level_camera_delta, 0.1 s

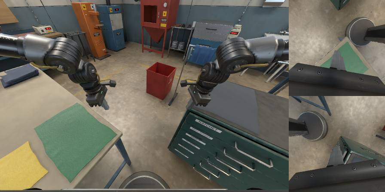R 235 402 321, -14 99 0, 0 0 100, 0. L -200 402 318, 14 99 0, 0 0 -100, 0. Base. Head 0 45. Camera 1404, 0 71 71, 100 0 0

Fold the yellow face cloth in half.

R500500500500500500501 L500500500 B500500572
